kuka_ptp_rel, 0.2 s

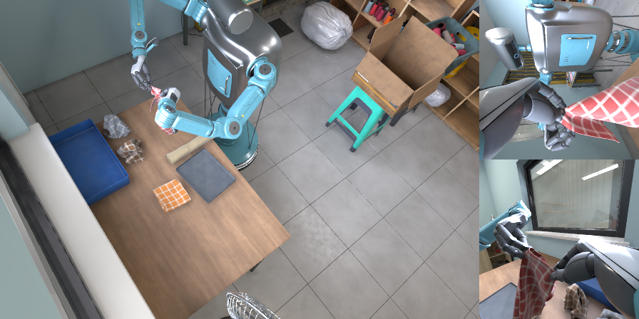R joints 129 43 -125 114 2 -1 155, 512 -17 325, -11 78 -62, 91 33 26, 0, tips 13 42 125, 17 51 125, 3 50 125. L joints 84 24 -41 69 128 -104 -114, 502 79 355, 10 -75 -66, 93 30 -20, 0, tips 15 -51 122, 23 -60 125, 4 -44 122. Torso joints 257. Base. Camera 932 908 1505, -39 -31 -87, -78 61 13

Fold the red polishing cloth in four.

L: PTP_REL {A1 0.34, A2 0.46, A3 0.42, A4 0.00, A5 0.42, A6 -0.61, A7 0.40}
L: GRIP(14.2)
L: SET_thumb({thumb_x -1.0, thumb_y 30.0, thumb_z 7.0})
L: SET_index({index_x 0.9, index_y -19.1, index_z 4.0})
L: SET_middle({middle_x -1.0, middle_y -20.4, middle_z 3.1})
